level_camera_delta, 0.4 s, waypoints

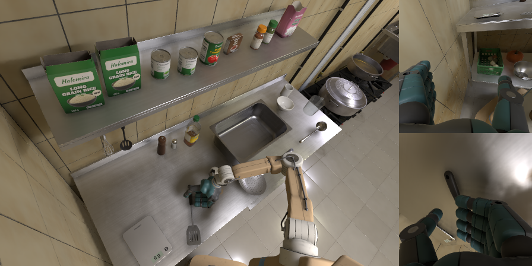R 219 1216 390, -37 91 -20, 92 33 -21, 35, tips 0 -71 181, 43 -11 166, 14 -11 166, -14 -11 166, -43 -11 166. L 248 1302 -279, -72 43 54, 64 12 76, 156, tips 0 97 180, 43 -93 183, 14 -93 183, -14 -93 183, -43 -93 183. Camera 2130, 15 81 56, 98 -18 0

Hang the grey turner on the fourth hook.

R508526507529475509501t500500500i500500499m500500499r500500499l500500499 L500500500500500500500
